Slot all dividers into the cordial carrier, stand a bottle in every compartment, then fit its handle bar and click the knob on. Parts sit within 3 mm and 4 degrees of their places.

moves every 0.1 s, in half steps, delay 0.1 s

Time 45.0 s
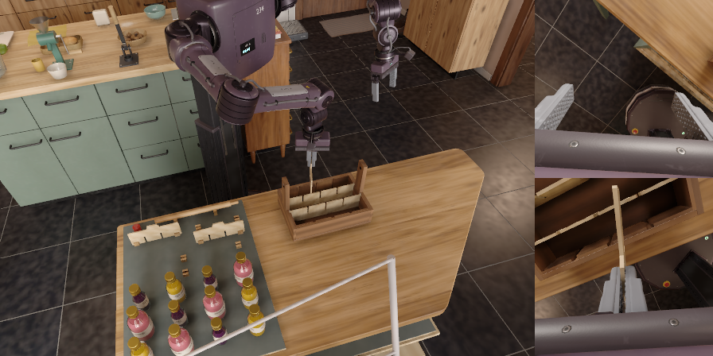C545 R529730488500600500400500499003e473632449 L594699548513599489433500425110e570611625

R578494437500470498500
R574500433500472498500
R562506440500478498500
R545514456500484500500
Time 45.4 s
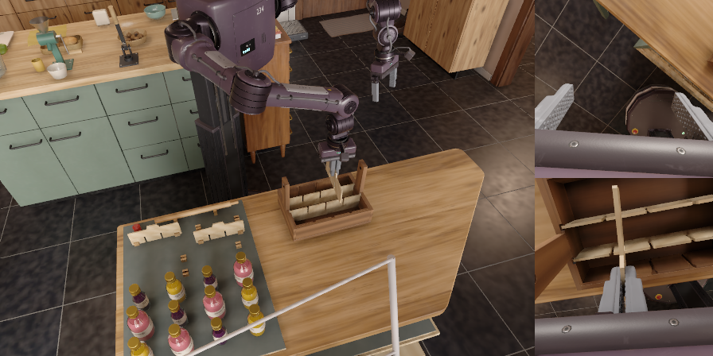C545 R544730476500600501402500480003e479630453 L594699548513599489433500425110e570611625

R523514475498490500500
R508506490498496498500
hold
hold
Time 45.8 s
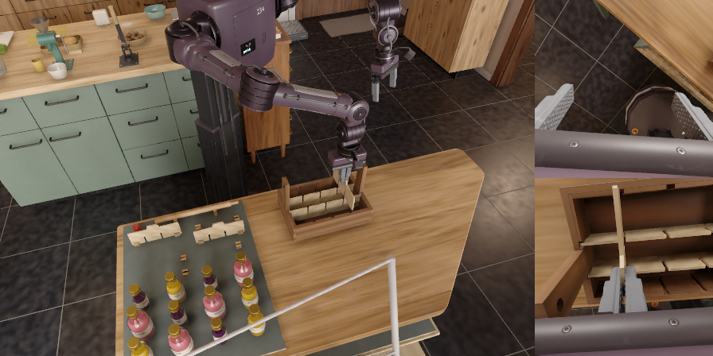C545 R549733471500600500403500474003e483632457 L594699548513599489433500425110e570611626

hold
hold
hold
R494498502
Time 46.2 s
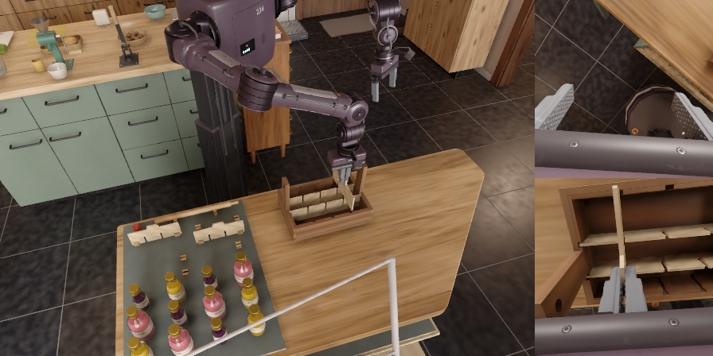C545 R549733471500600500403500474003e483632457 L594699548513599489433500425110e570611626

R492498500
hold
hold
hold
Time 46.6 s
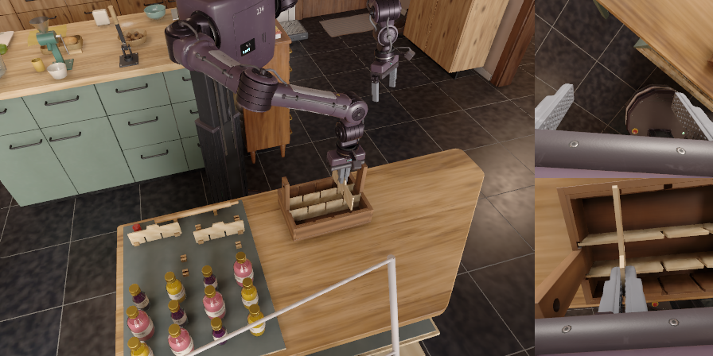C545 R549733471500600500403500474003e482632457 L594699548513599489433500425110e570611626

R498504502494500498500
R498508504490500496500
R496512504490500498500
R496514502494500498500
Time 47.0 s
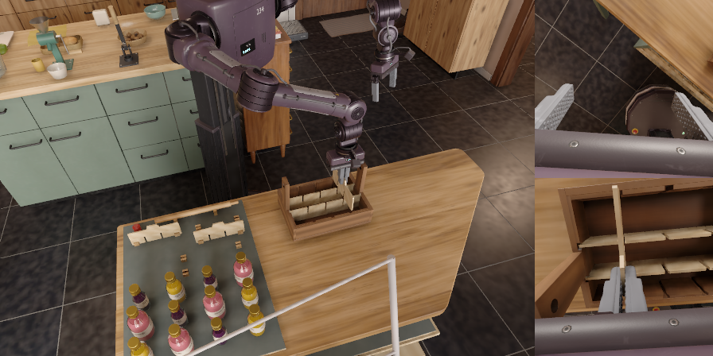C545 R549734471501600495403500474003e483632457 L594699548513599489433500425110e570611626

R496510502
R494506502502500500500
R496506500506500502500
R498512498510500502500
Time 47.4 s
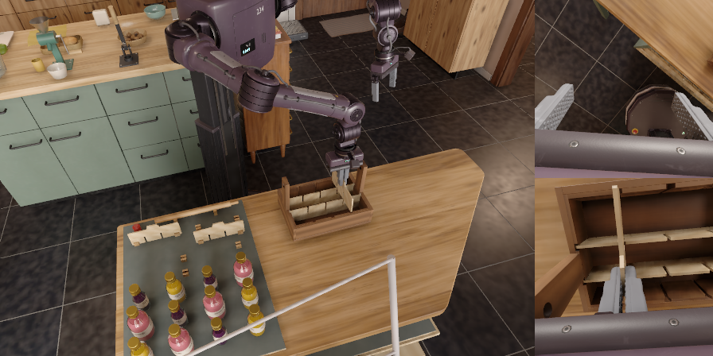C545 R549737472501600495403500474003e483634458 L594699548513599489433500425110e570611626

R498520496508500502500
R498530496506500502500
R498538498
R498540498
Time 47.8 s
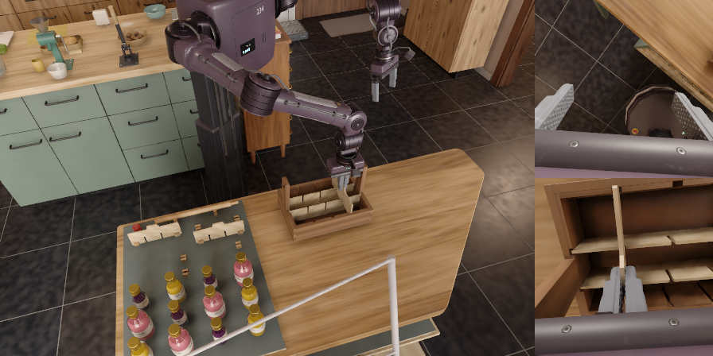C545 R549743471499600500403500474003e484638460 L594699548513599489433500425110e570611626

R496536498
R496528500
R496518500
R496510500
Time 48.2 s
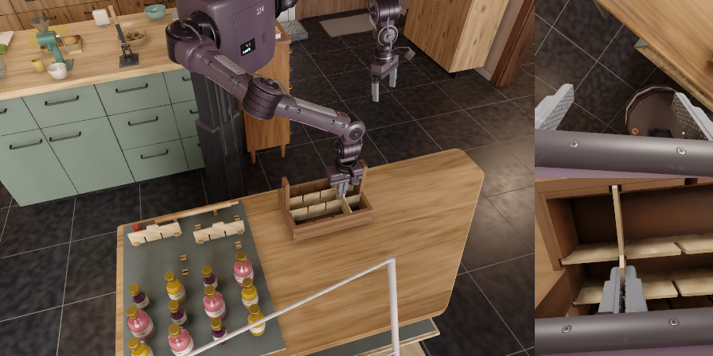C545 R549750471500600500403500474003e485642462 L594699548513599489433500425110e570611626

R496504500
hold
hold
R496500500500500500523
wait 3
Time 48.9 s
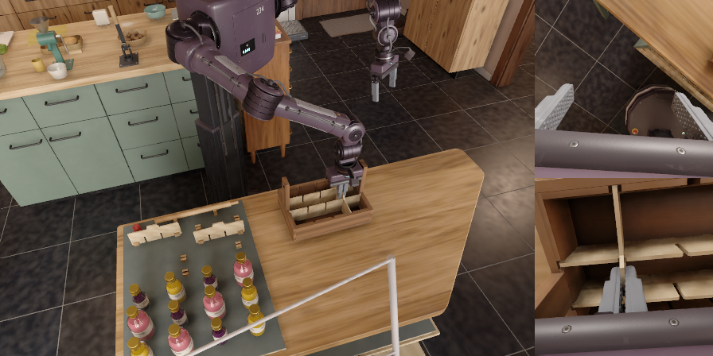C545 R549751471500600500403500474003e485642463 L594699548513599489433500425110e570611625

hold
hold
hold
hold
R496484500
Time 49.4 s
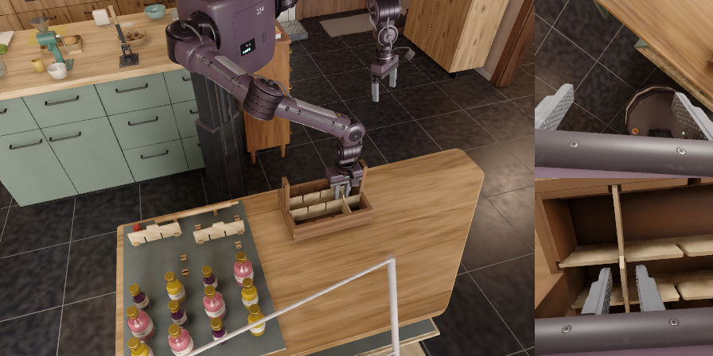C545 R549751471500600500403500474026e485643463 L594699548513599489433500425110e570611626

R496458500
R496432498
R494412496500498500500e491446478
R478418487500490500500e483446471
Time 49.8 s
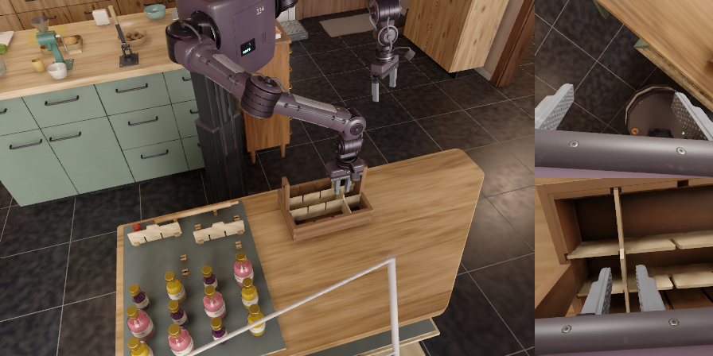C545 R549740471500600500403500474026e483634458 L594699548513599489433500425110e570611626

R457442471500480500500e463456461
R438470454500474500500e450470456
R426492445502468500500e444482454
R422506441502464502500e443486462
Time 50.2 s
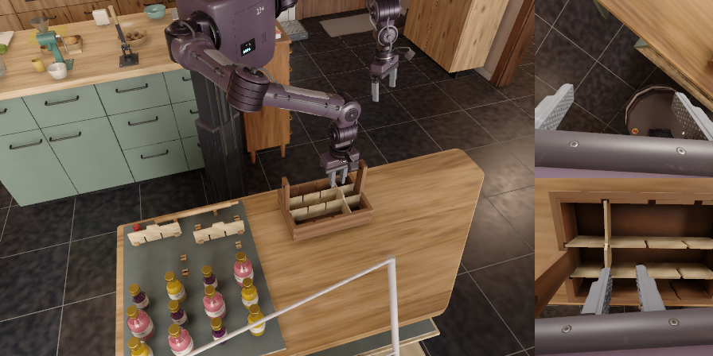C545 R539730463500600500409500459026e472626447 L594699548513599489433500425110e570611626

R422508443500464500500e443486464
R422506447500464500500
R420508451500464500500
R418510455500464500500
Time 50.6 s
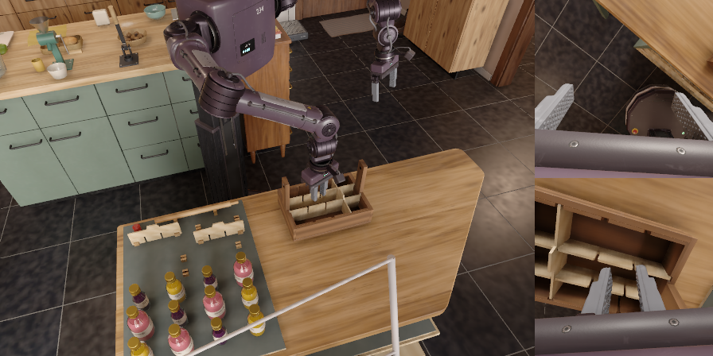C545 R525731452500600500422500438026e461624441 L594699548513599489433500425110e570611626

R419508459500464500500
R417508463500464500500
R415508469500466500500e425506485
R413508475500466500500e415520487
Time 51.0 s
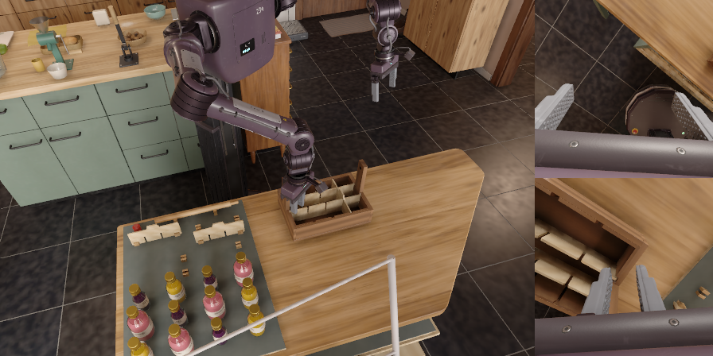C545 R505734442500600500444500417026e441622436 L594699548513599489433500425110e570611626

R411508481500464500500e418518493
R409508487500464500500e418516501
R410508491500464500500e422508505
R410508497500464500500e416510513
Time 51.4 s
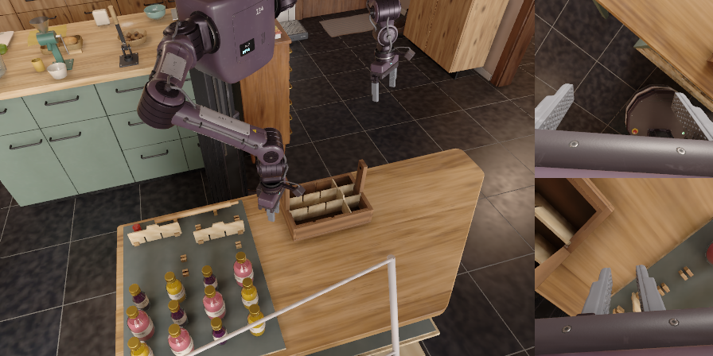C545 R488735438500600500465500406026e425625435 L594699548513599489433500425110e570611626

R410506503500464500500e415516519
R404510507500464502500e417510523
R404510509500464500500
R406508513500464500500
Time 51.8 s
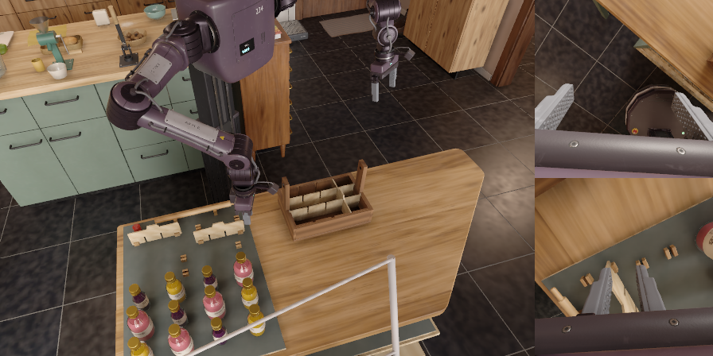C545 R468737438500600500492500400026e406627439 L594699548513599489433500425110e570611625

R406506513500464500500
R416506511500468500500
R434506508500476500500
R460504505500484500500
